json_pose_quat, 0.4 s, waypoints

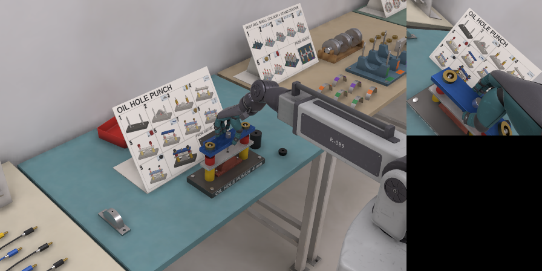R 668 -122 969, 0 6 -100, 100 8 0, 44, tips 16 18 122, 21 78 123, 4 76 123, -12 73 119, -28 73 108. Base. Camera -96 909 1858, 53 -63 -57, -77 -64 0
{"arm": {"position": [0.668, -0.122, 0.969], "rotation": [0.020, -0.679, -0.734, -0.021], "gripper": 0.044, "thumb": [0.016, 0.018, 0.122], "index": [0.021, 0.078, 0.123], "middle": [0.004, 0.076, 0.123], "ring": [-0.012, 0.073, 0.119], "little": [-0.028, 0.073, 0.108]}, "base": [0.000, 0.000, 0.000]}

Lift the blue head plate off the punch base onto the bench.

{"arm": {"position": [0.668, -0.122, 1.002], "rotation": [0.021, -0.679, -0.734, -0.024], "gripper": 0.029, "thumb": [0.019, 0.055, 0.109], "index": [0.021, 0.055, 0.119], "middle": [0.004, 0.064, 0.119], "ring": [-0.013, 0.067, 0.118]}}
